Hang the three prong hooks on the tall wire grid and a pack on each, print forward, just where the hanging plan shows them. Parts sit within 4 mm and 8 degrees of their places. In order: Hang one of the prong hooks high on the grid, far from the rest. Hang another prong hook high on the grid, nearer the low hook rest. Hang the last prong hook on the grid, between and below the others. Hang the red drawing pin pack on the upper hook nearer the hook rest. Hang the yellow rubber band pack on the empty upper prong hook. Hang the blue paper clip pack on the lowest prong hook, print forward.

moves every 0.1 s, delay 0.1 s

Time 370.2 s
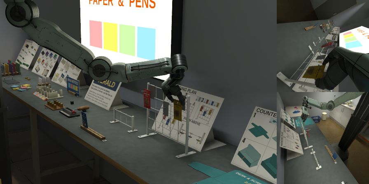C515 R550634713543586528443502582035t519518649i520593649m508552585r487549576e461589679

Ri500501500m500500501
Rt500499500i500501500
Rt500498500i500502500
R499500500t500497500i500503500
Rm500500501r500500501
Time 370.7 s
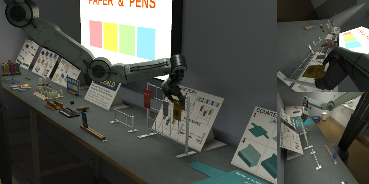C515 R550634713544585529443501582038t520517649i519595649m508552586r487549576e461589679

Rm500500503r500500503
R499500499
R493498495501500499500m500500502
R485496489502500498500r500500501
R476494484503500496500i500501501m500500501
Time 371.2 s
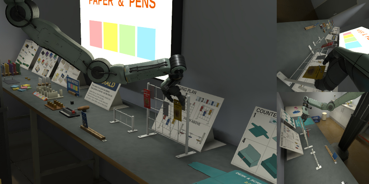C515 R549634712544585529443501582041t520515649i519597649m508552589r487549579e459591678

R469494483505500495500
R463498495504500496500
R460503511502500498500
R459507524
R460509531
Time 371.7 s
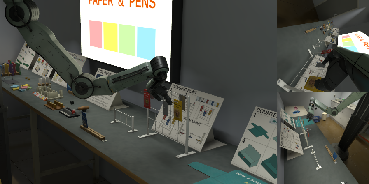C515 R531632709550580533444501583042t520514649i519598650m508552589r487549579e442609676

R461510534500499501500
R461510534500499502500
R461510533500500502500
R461510533500500502500
R460510534
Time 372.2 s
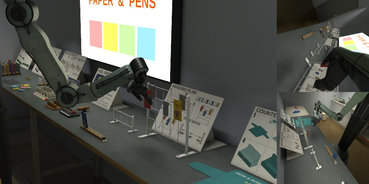C515 R509637727549581533444501583042t520514649i519598650m508552589r487549579e423621684

R461510534500499501500
R461509533499499502500
R461509532
R461510532500500502500
R461510532
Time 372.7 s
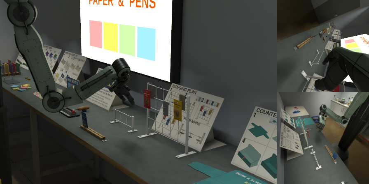C515 R487643745547582531444501583042t520514649i519598650m508552589r487549579e404628689

R461509533500499501500
R460509533500499501500
R461509533500500501500
R461510533500500502500
R461510533
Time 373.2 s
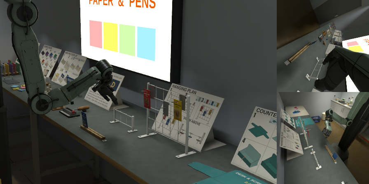C515 R465648764546584530444501583042t520514649i519598650m508552589r487549579e389631689

R461509533500499501500
R460509533500499501500
R461509533
R461510533500500502500
R461510533
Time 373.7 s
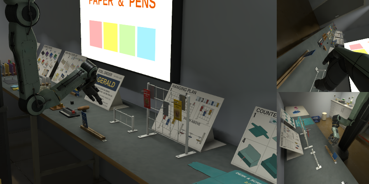C515 R443653782544585528444502583042t520514649i519598650m508552589r487549579e381631686

R463512532501499502500
R466516530501499502500
R476524524
R487531516
R496529508
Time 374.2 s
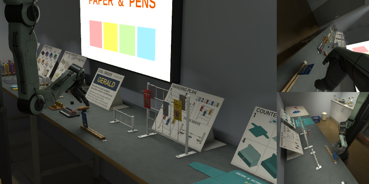C515 R424662798542586527444501583042t520514649i519598650m508552589r487549579e380631687

R501521503
R502511500
R501504500500500500500
hold
hold
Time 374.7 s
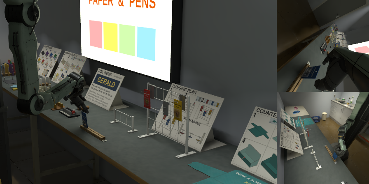C515 R423672801542586528444500583042t520514649i519598650m508552589r487549579e380631687

R501506499
R501513499500499501500
R501514500
R501512501
R501507500
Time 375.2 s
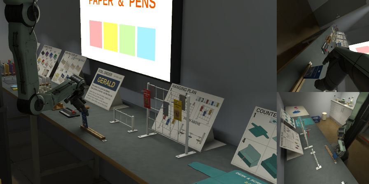C515 R424676801541587528443500582042t520514649i519598650m508552589r487549579e380631687

R500502500
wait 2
Rt500502500i500499500
Rt500505500i500495500
Rt500508500i500492500
Rt500504500i500495500
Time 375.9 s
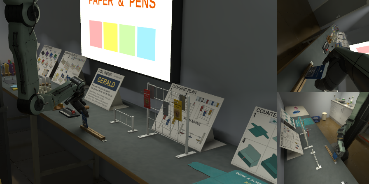C515 R424678801541587528443500582039t520516649i519596650m508552589r487549579e380631687

Rt500499500i500498500
Rt500501499i500496499m500500498r500500499
R501499500m500500497r500500497
R502496502498500502500t500504500m500500497
R504490503497500503500m500500497r500500497
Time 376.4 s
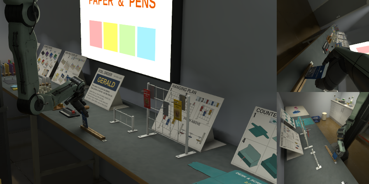C515 R424678801541587528443500582035t520518648i519592650m508552588r487549578e380631687

R504480503498500503500
R505473499t500503500
R514472490
R525475481500501499500
R533483474
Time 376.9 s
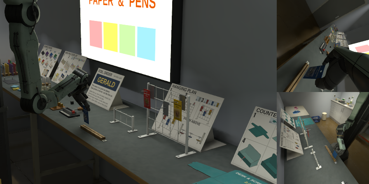C515 R427667800537589526443500582035t520518649i519592650m508552585r487549575e383631691

R538490469501500498500
R540493468
R540494469500500498500
R539494469500501498500
R539494468500501498500
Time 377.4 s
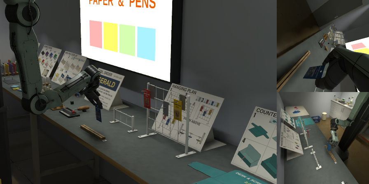C515 R448660783540587528443500582035t520518649i519592650m508552585r487549575e385631689

R540493468500500498500
R540493468501500497500
R540494468
R540494469500501498500
R540493469500501498500
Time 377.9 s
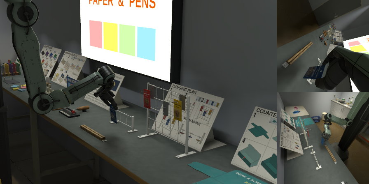C515 R469656766543585530443499582035t520518649i519592650m508552585r487549575e392630690

R540493468500501498500
R539493468500500498500
R539493469501500498500
R539493469501501498500
R539493469500501498500
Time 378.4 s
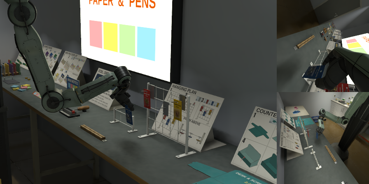C515 R491652748546583532443499582035t520518649i519592650m508552585r487549575e406627690

R539493469500500498500
R539493472
R537493478498501502500
R534493485496501504500
R527494491496500504500
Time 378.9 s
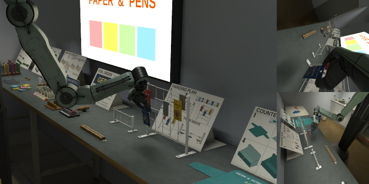C515 R513648733546583533443499582035t520518649i519592650m508552585r487549575e424620686

R518495496496500504500
R509497498
hold
hold
hold
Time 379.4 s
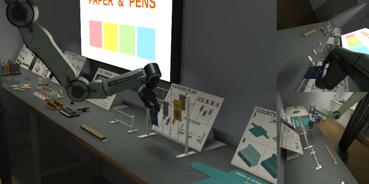C515 R521646730541586528443500582035t520518649i519592650m508552585r487549575e435614686

R503502506498500501500
R506504511497499502500
R507503511498499501500
R507501507
R507500506
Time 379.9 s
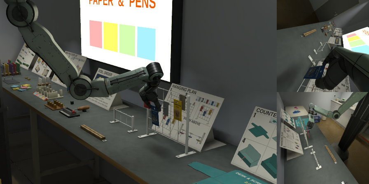C515 R523648733540588526442502582035t520518649i519592650m508552585r487549575e438612688

R508501506
R512502508
R514502510
R513501510
R509501507
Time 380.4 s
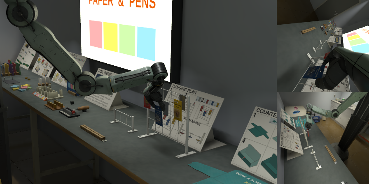C515 R529649737540588526442502582035t520518649i519592650m508552585r487549575e443608691

R504502503
R501503501
hold
R500500500
hold
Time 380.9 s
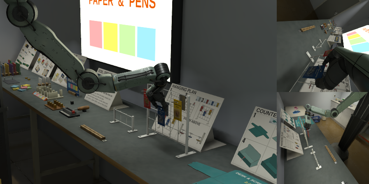C515 R532650739540588526442502582035t520518649i519592650m508552585r487549575e446605692

hold
R499500500501500499500t500501500i501499500
Rt500499500i500499500
Ri500501500
hold
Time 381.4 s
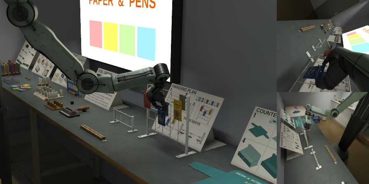C515 R532650739541587527443502582036t519517649i519593650m508552585r487549575e445606691

Rt500499500i500502500
hold
R500500500t500495500i500505500
R499500499500500499500t500492500i500508500m500500502r500500502
R493498495501500498500t500491500i500510500m500500504r500500503
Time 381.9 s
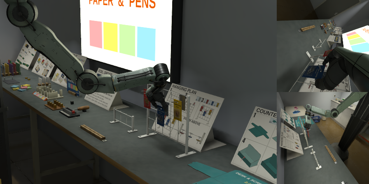C515 R532650739541587527442502582039t519516649i519596650m508552585r487549575e445606691

R485496490503500498500r500500503
R477495483505500496500r500500502
R470494478506500493500m500500501r500500502
R466494476507500491500
R464496476507500491500
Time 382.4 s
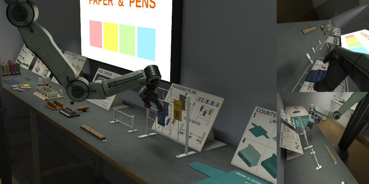C515 R522647733547582532443501582053t519507649i519605650m508552589r487549579e433616686

R464498475507500491500
R466499476507500492500
R474500482505500494500
R483500488503500496500
R492501494502500498500
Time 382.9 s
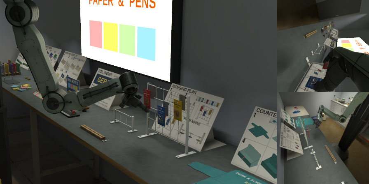C515 R505645720560569541443500582053t519507649i519605650m508552589r487549580e409627681

hold
hold
hold
hold
hold
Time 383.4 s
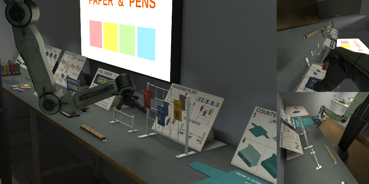C515 R503645719561567542443500582053t519507649i519605650m508552589r487549580e406627680

hold
hold
hold
hold
hold
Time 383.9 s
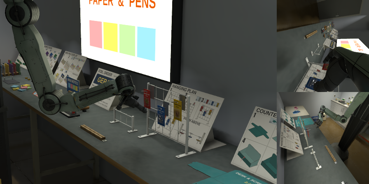C515 R503645719561567542443500582053t519507649i519605650m508552589r487549580e406627680

hold
hold
hold
